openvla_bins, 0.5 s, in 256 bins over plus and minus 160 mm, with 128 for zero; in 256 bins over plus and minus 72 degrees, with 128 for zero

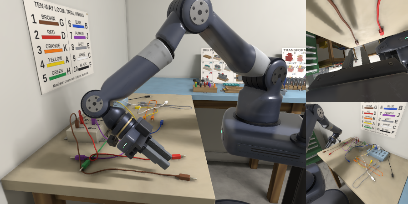R 32 149 490, 77 63 1, 24 -32 92, 24. Base. Camera 349, -1 -95 -32

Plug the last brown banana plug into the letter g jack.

138 135 129 128 128 128 55 128 128 128
